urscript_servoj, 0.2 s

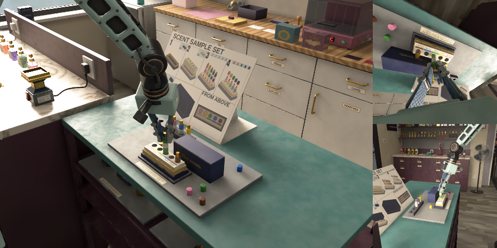R joints 13 30 12 112 21 25 -63, 554 40 118, 27 23 -93, -67 75 -1, 15. Torso joints 420. Camera 90 -673 645, 52 69 -50, 80 -60 1
servoj([0.2318, 0.5182, 0.2129, 1.9633, 0.3618, 0.4292, -1.1030])
rq_move(228)
set_torso([0.420])

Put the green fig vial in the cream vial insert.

servoj([0.2345, 0.5290, 0.2163, 1.9650, 0.3638, 0.4171, -1.1077])
rq_move(243)
